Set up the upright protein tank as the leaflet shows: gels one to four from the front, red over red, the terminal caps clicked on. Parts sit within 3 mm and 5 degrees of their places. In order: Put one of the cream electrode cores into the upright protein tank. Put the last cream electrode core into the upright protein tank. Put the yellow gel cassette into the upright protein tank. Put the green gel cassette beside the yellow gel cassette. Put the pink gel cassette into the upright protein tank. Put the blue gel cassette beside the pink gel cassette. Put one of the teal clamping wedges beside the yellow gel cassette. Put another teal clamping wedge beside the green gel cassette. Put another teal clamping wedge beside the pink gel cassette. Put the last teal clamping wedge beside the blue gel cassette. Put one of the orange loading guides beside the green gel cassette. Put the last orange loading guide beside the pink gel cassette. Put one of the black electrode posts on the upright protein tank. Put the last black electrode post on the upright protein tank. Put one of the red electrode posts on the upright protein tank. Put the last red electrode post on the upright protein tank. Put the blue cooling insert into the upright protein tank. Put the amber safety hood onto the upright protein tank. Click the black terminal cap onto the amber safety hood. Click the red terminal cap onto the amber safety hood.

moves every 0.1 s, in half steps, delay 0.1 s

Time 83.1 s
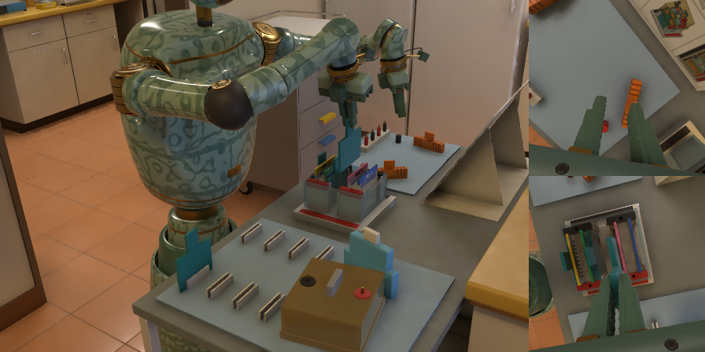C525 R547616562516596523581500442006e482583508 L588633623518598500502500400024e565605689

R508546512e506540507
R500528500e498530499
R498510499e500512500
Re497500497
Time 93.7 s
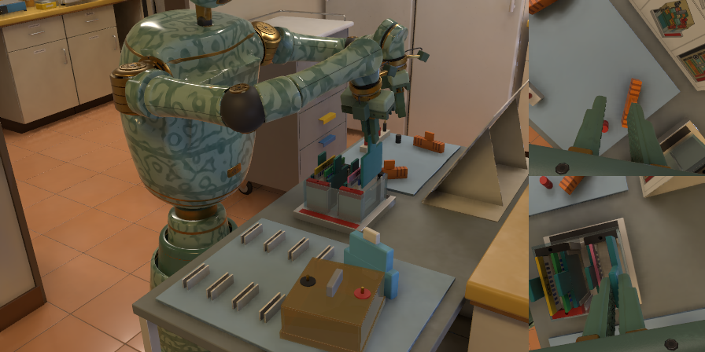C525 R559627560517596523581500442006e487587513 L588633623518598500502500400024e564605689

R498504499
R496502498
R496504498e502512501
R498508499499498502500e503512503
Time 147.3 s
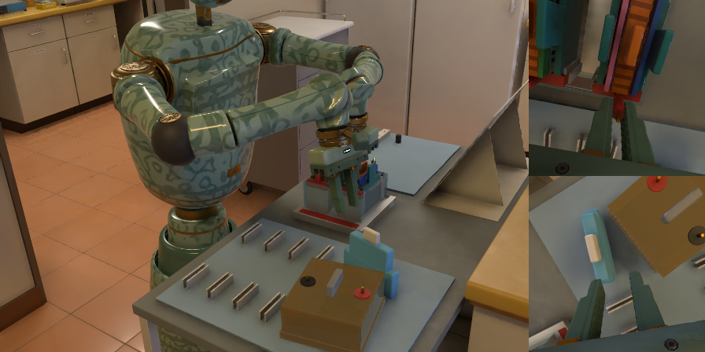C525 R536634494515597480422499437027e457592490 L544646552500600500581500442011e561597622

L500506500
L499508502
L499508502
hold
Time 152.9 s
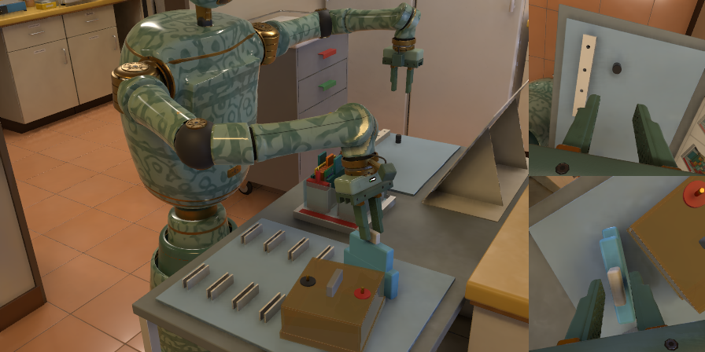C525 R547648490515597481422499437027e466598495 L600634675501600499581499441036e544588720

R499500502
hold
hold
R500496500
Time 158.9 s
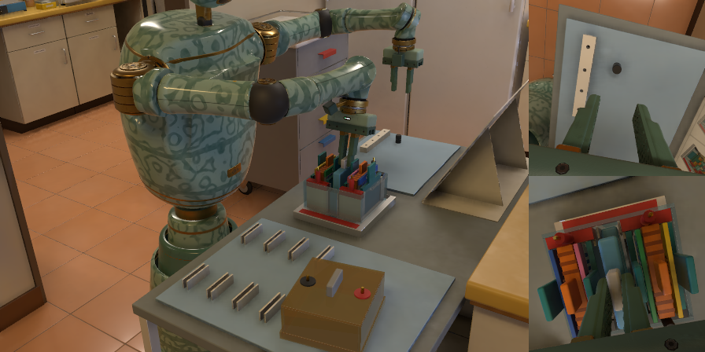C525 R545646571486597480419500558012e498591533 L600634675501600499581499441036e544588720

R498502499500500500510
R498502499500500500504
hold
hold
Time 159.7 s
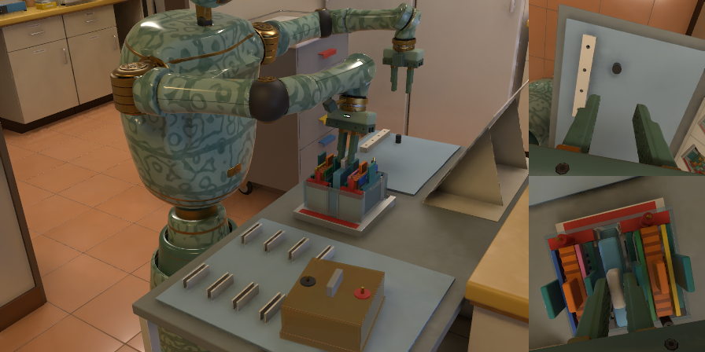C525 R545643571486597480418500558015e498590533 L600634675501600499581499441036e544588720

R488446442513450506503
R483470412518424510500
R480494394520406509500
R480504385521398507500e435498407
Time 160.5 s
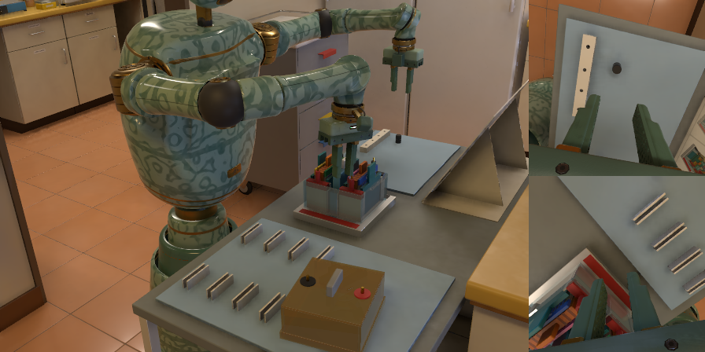C525 R538636532495600495417492444022e478581504 L600634675501600499581499441036e544588720

R478504384515396496504
R480504385514396493500
R482504386511394489500
R480504385510394487500
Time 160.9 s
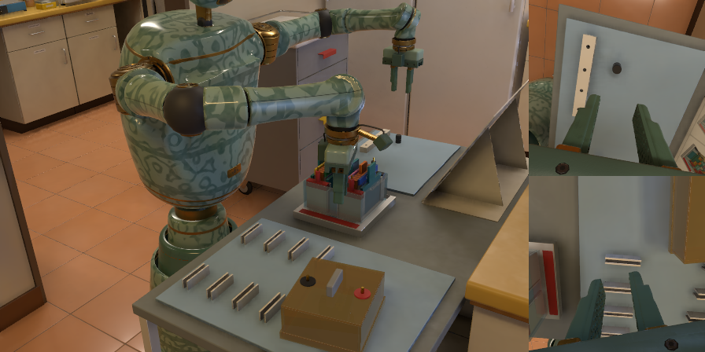C525 R534637507499600504480503402026e463580493 L600634675501600499581499441036e544588720

R480504385509394484504
R480504383508396482500
R480506385506398481500
R482512390504402480500
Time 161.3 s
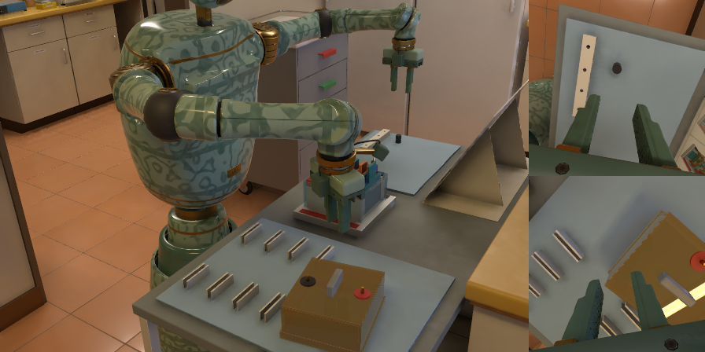C525 R529638482505599513554508416030e455580489 L600634675501600499581499441036e544588720

R484520400502408479500
R490536433500438485500
R494550469499470493500
R499538493
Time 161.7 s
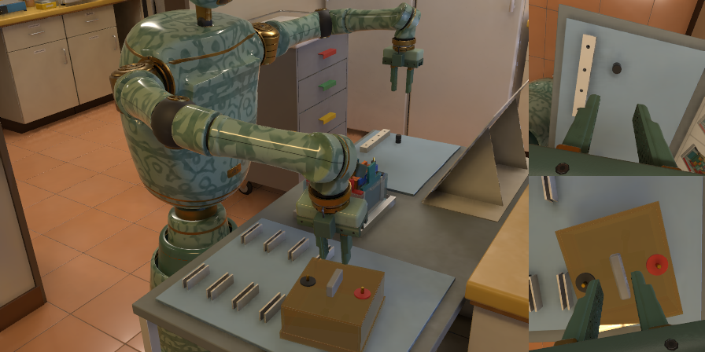C525 R526644464509598519590500457030e458584490 L600634675501600499581499441036e544588720

hold
hold
hold
R499518502
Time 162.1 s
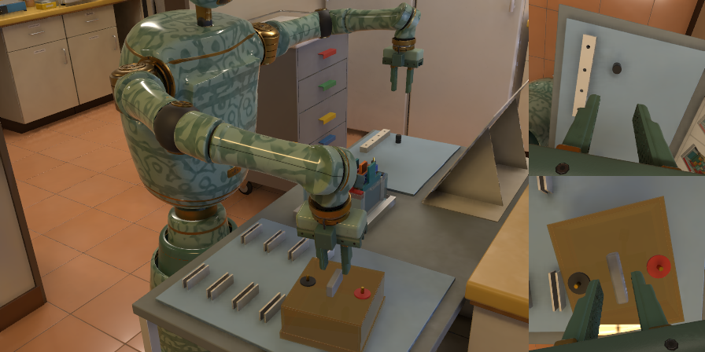C525 R526648464508598518591500459030e459587490 L600634675501600499581499441036e544588720

R497536501501500498500
R497546501
R497542501
R500526500
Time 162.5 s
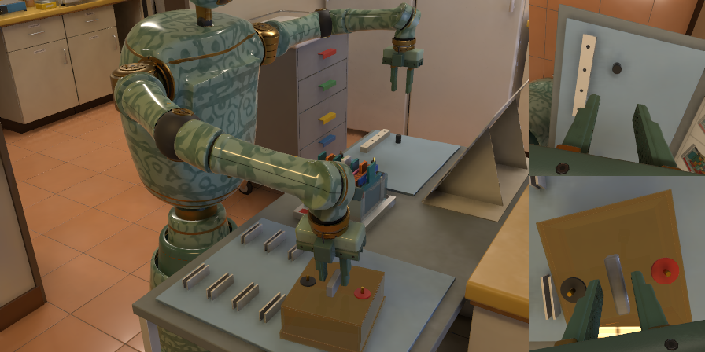C525 R526655464509598519591500459030e459590490 L600634675501600499581499441036e544588720

R500508500500500500469
hold
hold
hold
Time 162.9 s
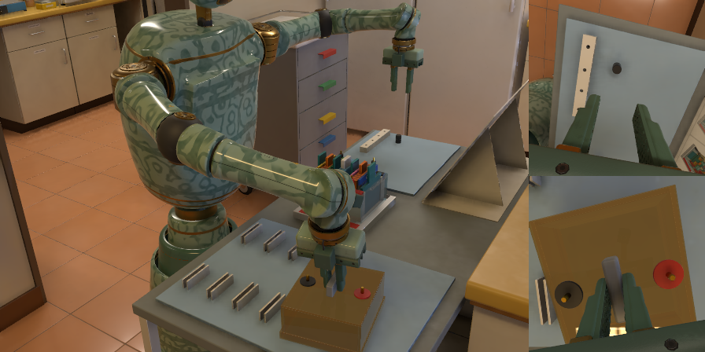C525 R526657464509598519591500459014e459592491 L600634675501600499581499441036e544588720

R499494502
R499472502
R499444506500502500500
R501420522499510502500
R506410542498520504500
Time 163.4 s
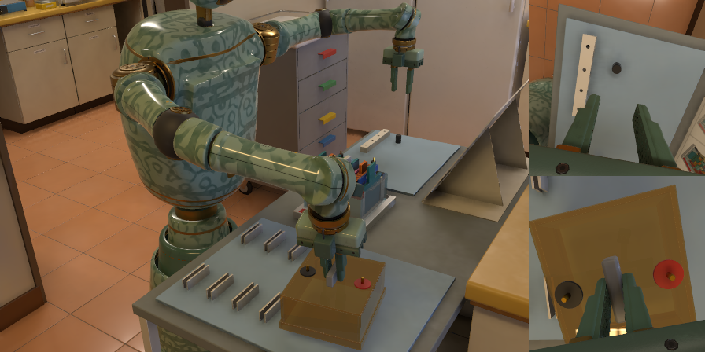C525 R526650465509598518590500457014e458589490 L600634675501600499581499441036e544588720

R512418568498530504500
R514434589497540503500
R516452605498548504500
R517460612498550504500
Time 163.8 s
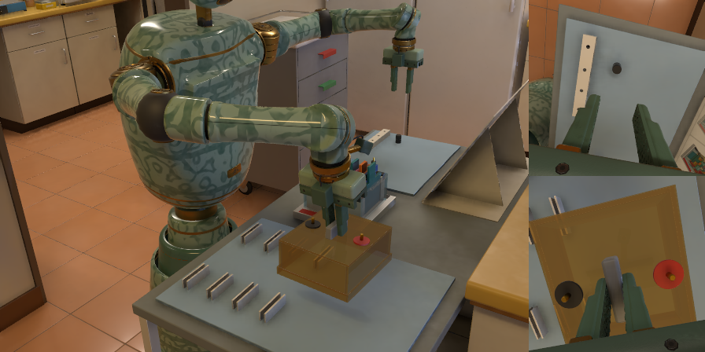C525 R529635480510599513577500436014e452580488 L600634675501600499581499441036e544588720

R517462614499550502500
R517462614499552502500
R519462613499552502500
R519464613500550500500
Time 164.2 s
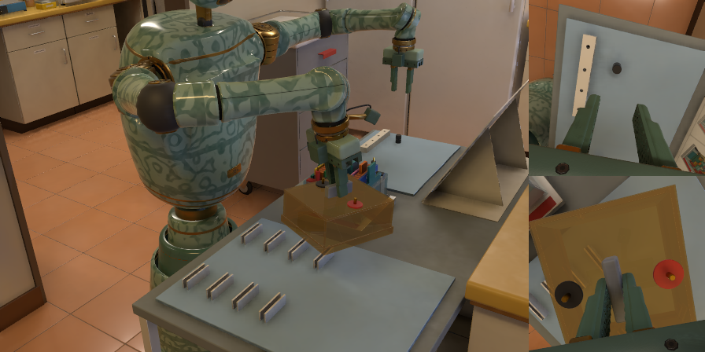C525 R533628504513599507546500411014e453576489 L600634675501600499581499441036e544588720

R519464613498550499500
R517462612499552497500
R517462612499552497500
R518464610502552496500
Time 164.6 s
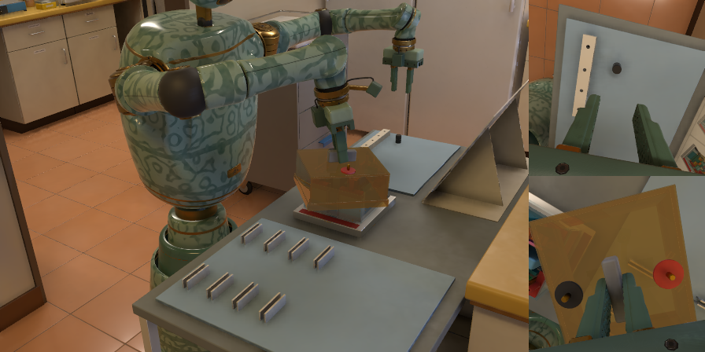C525 R537620528516599500509499400014e462572494 L600634675501600499581499441036e544588720

R518464610500552496500
R518464610500552496500
R517462612501550494500e563482566
R517468607501550492500
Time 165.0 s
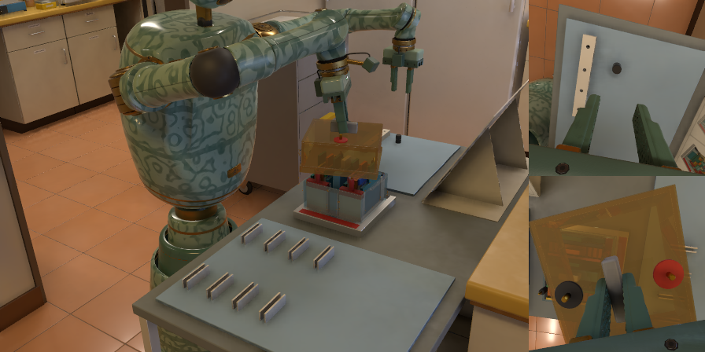C525 R542613551517598494470499405014e475567505 L600634675501600499581499441036e544588720

R516494594501544492500
R513524577501536494500
R506542546502520496500
R502544516501506498500
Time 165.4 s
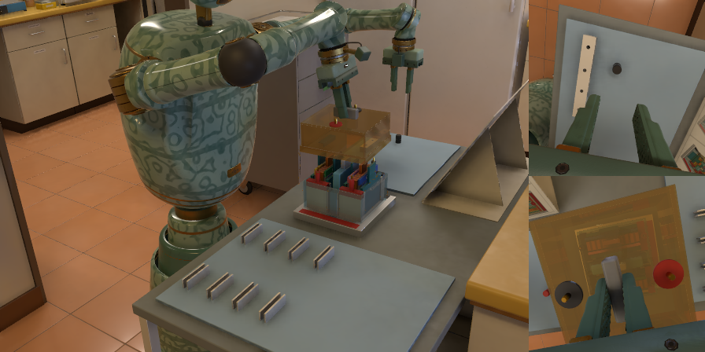C525 R545614570519597488443502418014e487566519 L600634675501600499581499441036e544588720

R498528499
R496508498
hold
hold
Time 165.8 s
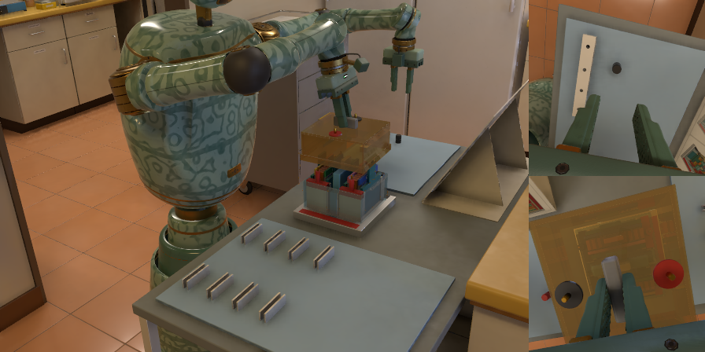C525 R545620571520597489442502418014e489570520 L600634675501600499581499441036e544588720

R498514499
R496530498499502497500
R496540500
R496542500501500498500
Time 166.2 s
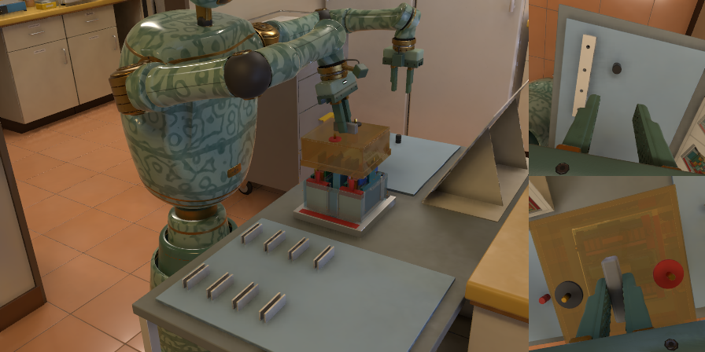C525 R545624571521597488442503419014e489572519 L600634675501600499581499441036e544588720

R496540500
R494534499501500498500
R496522500
R497512501
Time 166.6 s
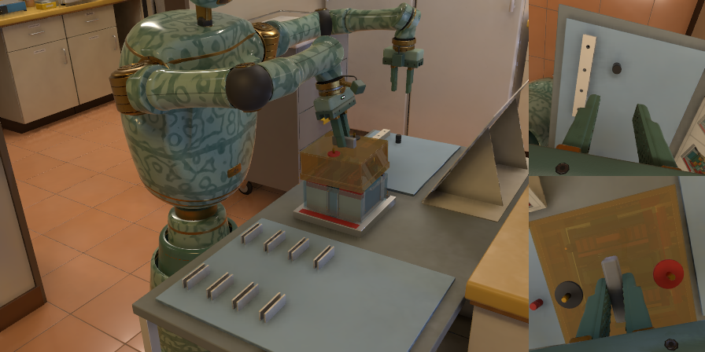C525 R544633571522597488442504419014e489578518 L600634675501600499581499441036e544588720

R502504501
R504502502
R504502502499500502500
R502504501498500504500
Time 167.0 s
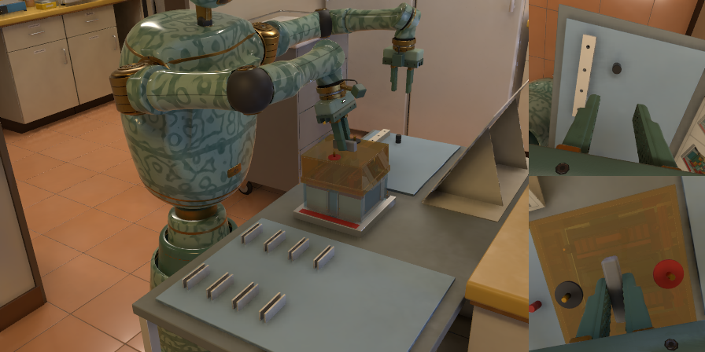C525 R545635571522597488442503419014e490580518 L600634675501600499581499441036e544588720

R502506501498500506500
R501506503499500506500
R499506502
R498506499
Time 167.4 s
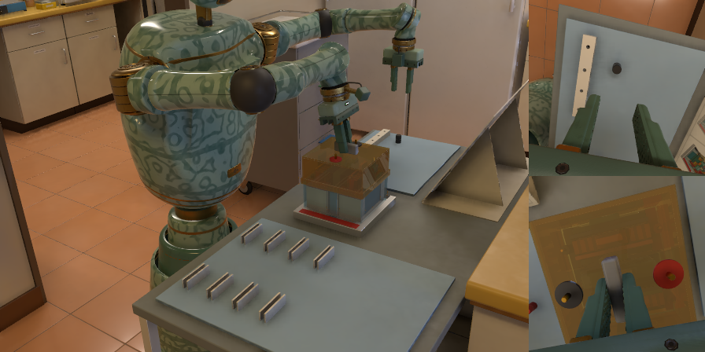C525 R546637571518598488442500419014e491580520 L600634675501600499581499441036e544588720

hold
R497500501500500500500
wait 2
R500502500500500500512 L498514499
R500498500 L498536499
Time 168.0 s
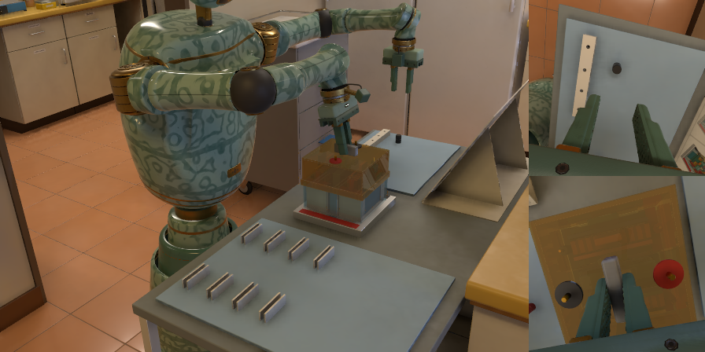C525 R546637571518598487442500419014e491580520 L600634675501600499581499441036e544588720

R499478502 L500564500
R496454498 L500586500
R483440484502500501500 L499594502
R464442467503500503506 L497592501
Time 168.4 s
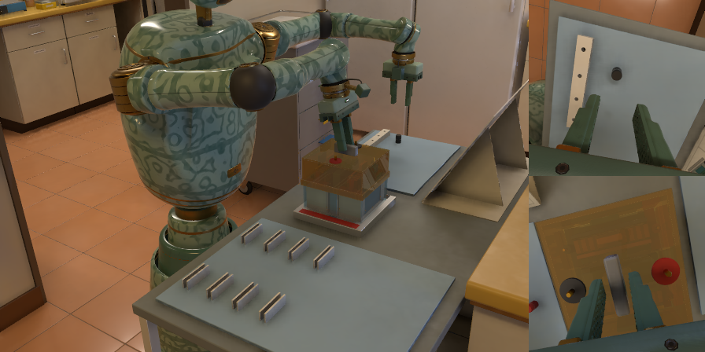C525 R545633571518598487442500419026e491578520 L600646674500600499581499441036e544589720

R440464446504500506500 L498580499
R421488429503500508504 L500562500
R413500419505500509500 L500534500
R411502418507500509504e415516420
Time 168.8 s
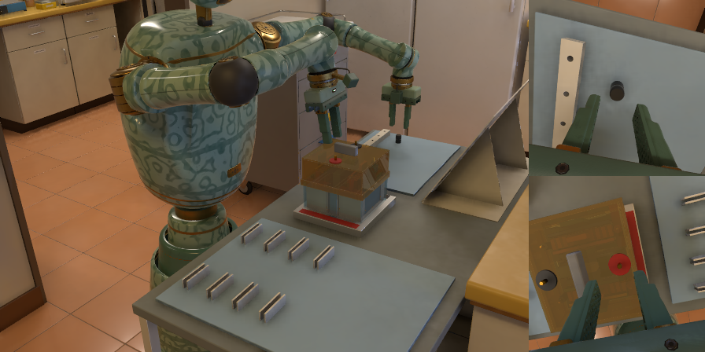C525 R534625560515598490442500419036e481573509 L600664674500600499581499441036e545592719

R410502420506500511500
R410504420504500511504
R412504421504500511500
R412504421504500511504
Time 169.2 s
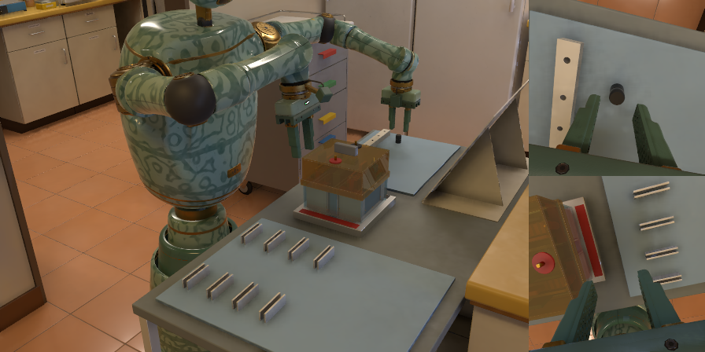C525 R516626543509599494442500419044e461576493 L600665674500600499581499441036e545592719

R412502421505500509500
R417502425505500509500
R430502440505502509500
R449502456
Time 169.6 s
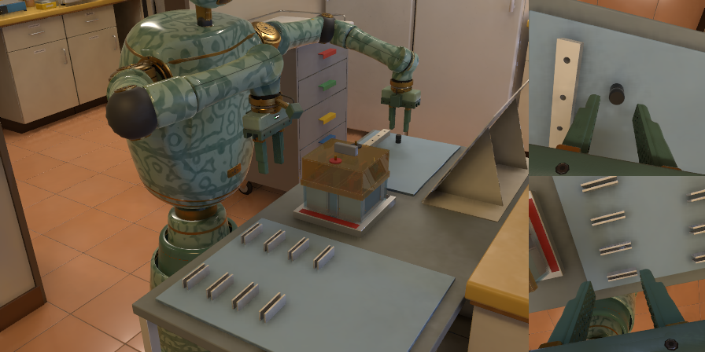C525 R498626527503600498442500418048e438577485 L600665674500600499581499441036e545592719

R473502476500500504500
R491500492501500503503
R498500499499500502500
hold
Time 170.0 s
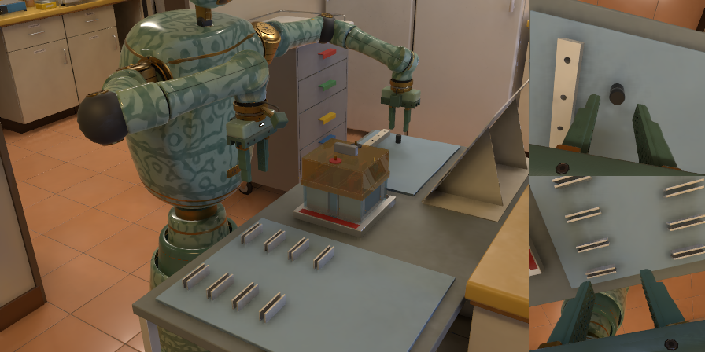C525 R491626520501600500442500419051e428578483 L600665674500600499581499441036e545592719

hold
hold
L500518500
L500536500500498500500
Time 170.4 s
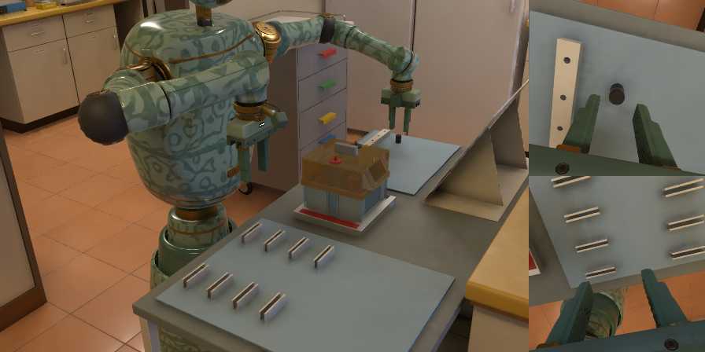C525 R491627520500600499442499419051e429578483 L600665674500600499581499441036e545592719

L499544502
L499540502
L497526501
L500508500500500500464
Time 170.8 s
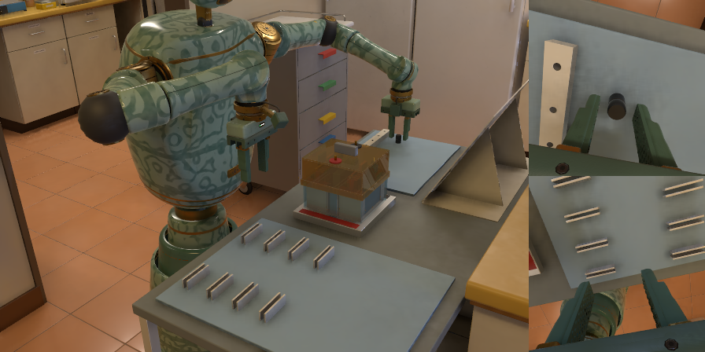C525 R491627520500600499442499419051e429578483 L600673674500600499582499442036e547594718

hold
hold
hold
L498496499
L497474497
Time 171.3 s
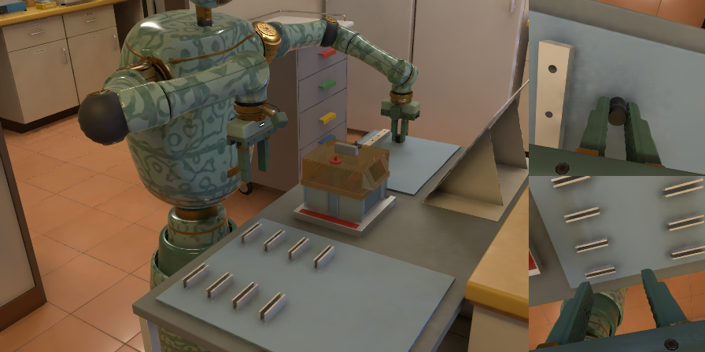C525 R491627520500600499442499419051e429578483 L600675674500600499582499442017e547595717

L492448488
L478436460
L463440430500502500500
L454446409
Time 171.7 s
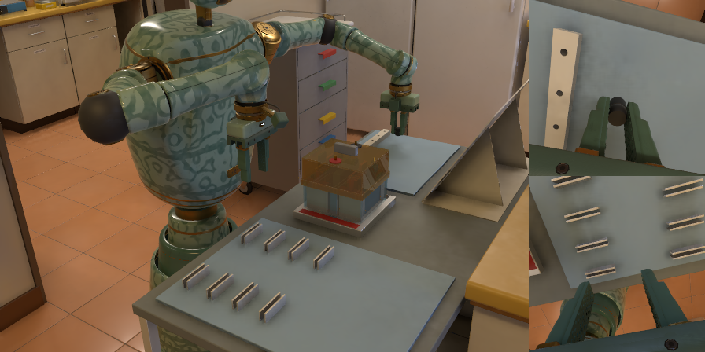C525 R491627521500600499442499419051e429578484 L598666671501600499582499442017e546593718

L451450401
L447452399e535504463
L447452399
L447452399
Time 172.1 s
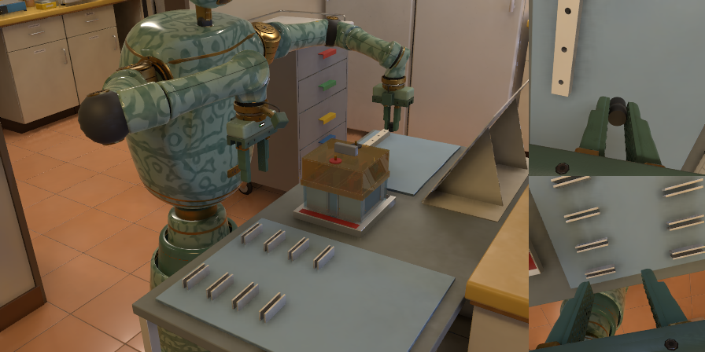C525 R491627520500600499442499419051e429578484 L588655651501600499581499442017e551594714

L447454399
L449452400
L449452400
L447452401
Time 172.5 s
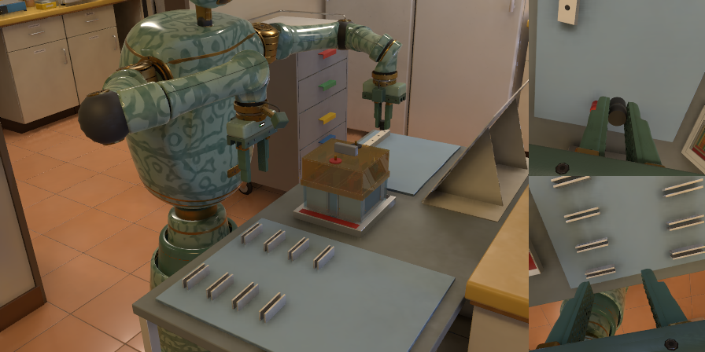C525 R491627520500600499442499419051e429578484 L577645630501600499581499442017e561594701

L447452401
L448452402
L448452402
L447452401
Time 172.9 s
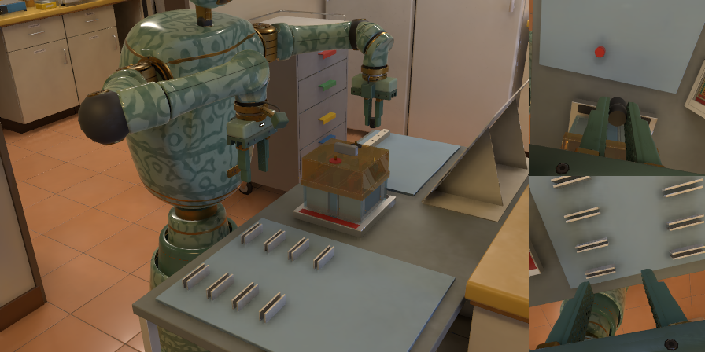C525 R491627520500600499442499419051e429578484 L566635609501600500581499441017e569590681

L447456401
L451468407
L457488418
L472516449
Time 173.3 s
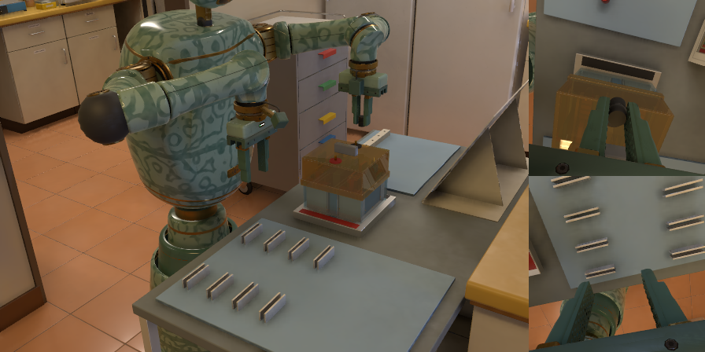C525 R491627520500600499442499419051e429578484 L555626589501600500581500442017e571582658

L488536482
L498530499
hold
hold
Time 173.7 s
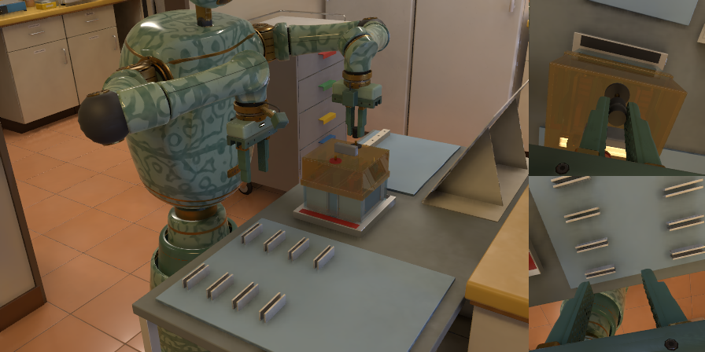C525 R491627520500600499442499419051e429578484 L551631582500600499581500442017e571584651

hold
hold
hold
L501500503
hold
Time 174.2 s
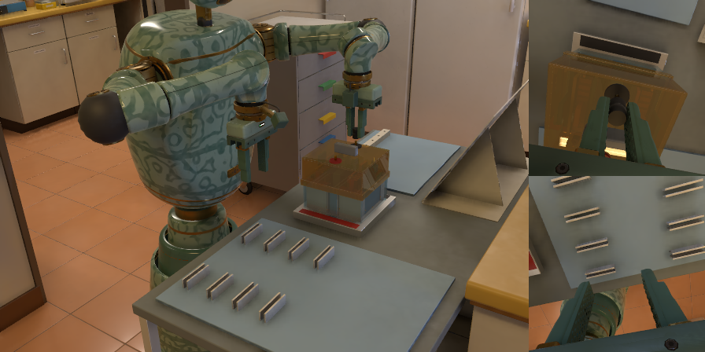C525 R491627520500600499442499419051e429578484 L551631582500600499581499441017e571585651

L501498503
hold
hold
hold
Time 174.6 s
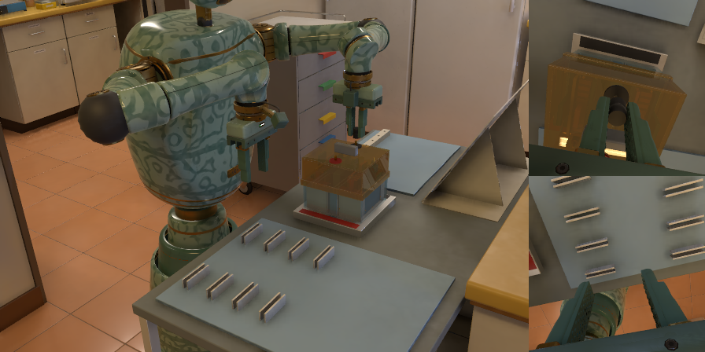C525 R491627520500600499442499419051e429578483 L552631582500600499581499441017e571585651

L498504499
L496510498500498500500
L498510499
L497508501
L499506502
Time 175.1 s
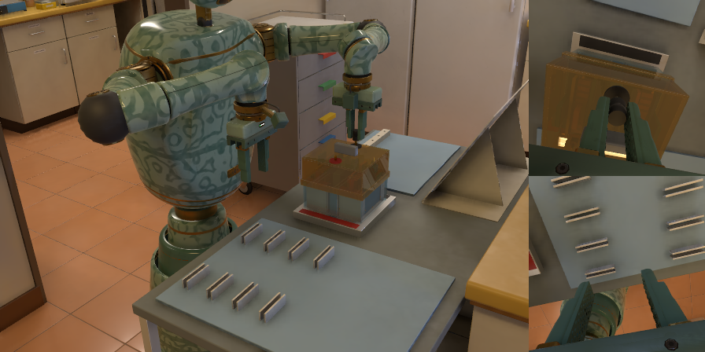C525 R491627520500600499442499419051e429578483 L551633582500600499582499442017e571585651

L499506502
L500504500
hold
hold
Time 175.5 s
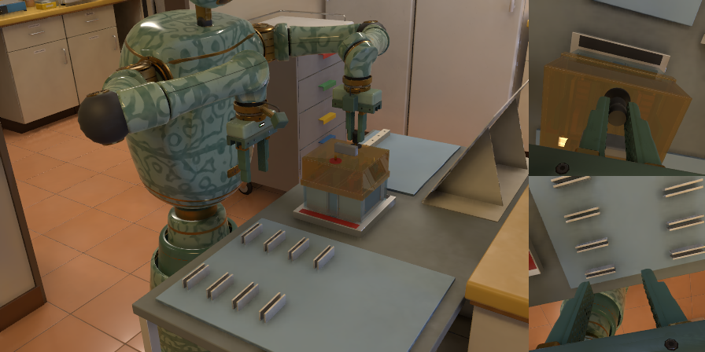C525 R491627520500600499442499419051e429578483 L551634582500600499582500442017e571586651

hold
L499506502
L499514502
L500516500
L500514500
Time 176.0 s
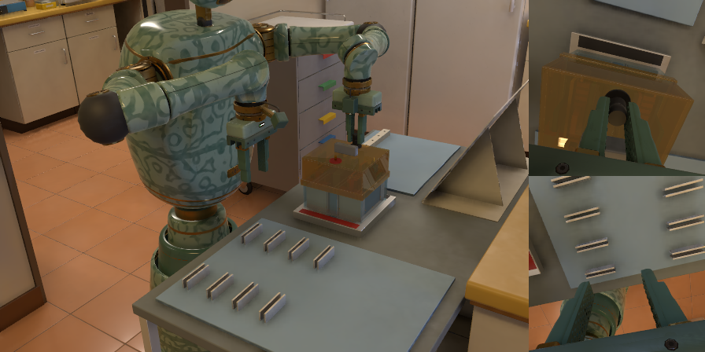C525 R491627520500600499442499419051e429578483 L551635582500600499582499442017e571588651

L500512500
hold
L500508500
L500502500
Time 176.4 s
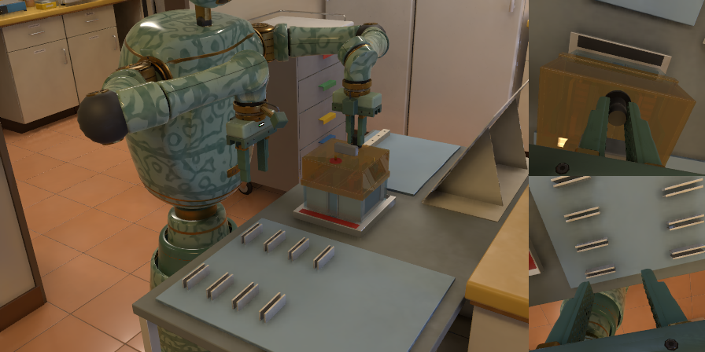C525 R491627521500600499442499419051e429578484 L551636582500600499582499442017e571588651

L500496500
L500492500
hold
L497492501
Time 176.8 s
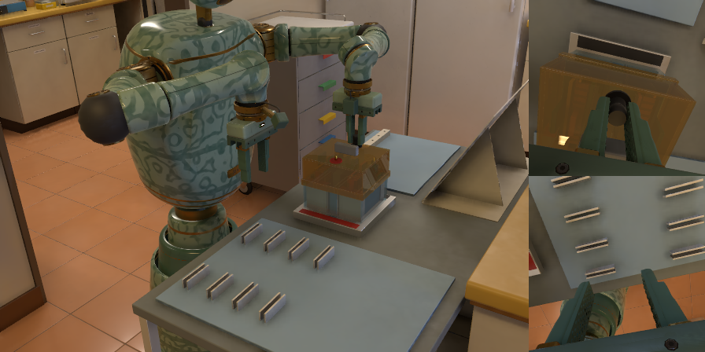C525 R491627520500600499442499419051e429578483 L551636582500600500582500442017e571587651

hold
hold
L499502502
L501504503499500502511
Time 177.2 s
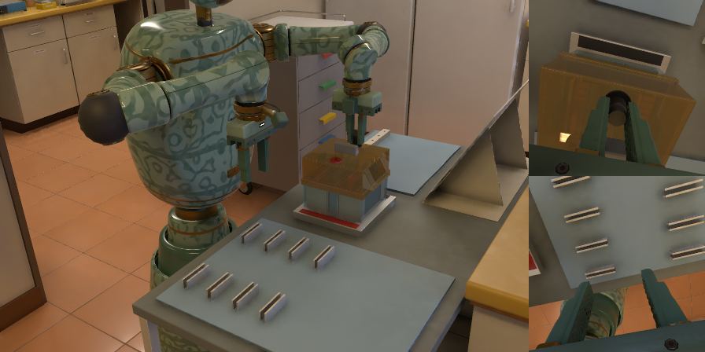C525 R491627520500600499442499419051e429578483 L551635582500600500582499442017e571587651

L499504502
hold
hold
L500494500
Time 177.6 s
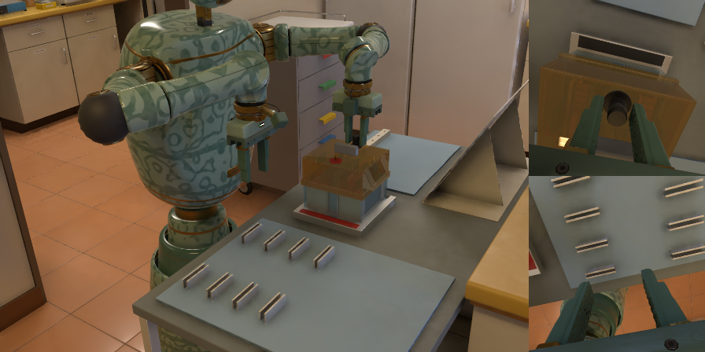C525 R491627520500600499442499419051e429578483 L551636582500600499582500442028e571588651

L500474500
L501456507
L507458529
L517476557500500500504
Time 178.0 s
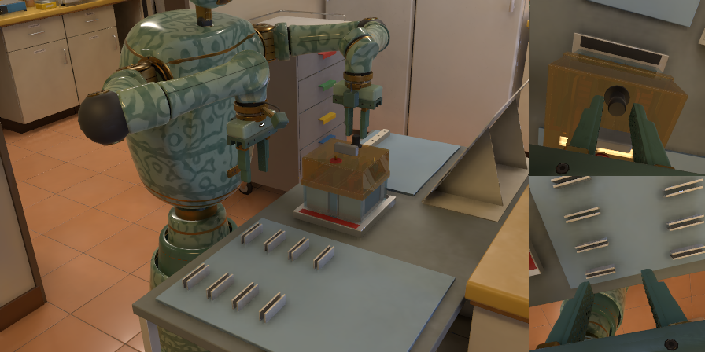C525 R491627520500600499442499419051e429578484 L552630583500600499582500442028e571584652

L524512582
L528542597
L530558602
L528560601501502498503
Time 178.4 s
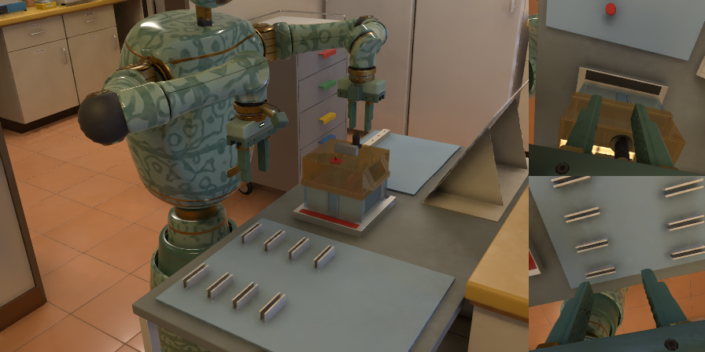C525 R491627520500600499442499419051e429578484 L558636603500600499582500442032e571588675

L526566592
L522574581
L516582559
L511586540
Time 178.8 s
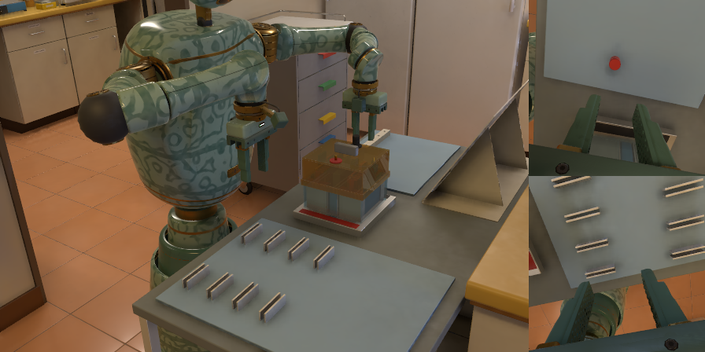C525 R491627520500600499442499419051e429578484 L562649619500600499581499441035e566595690

L505578519
L501562509
L499536502
hold
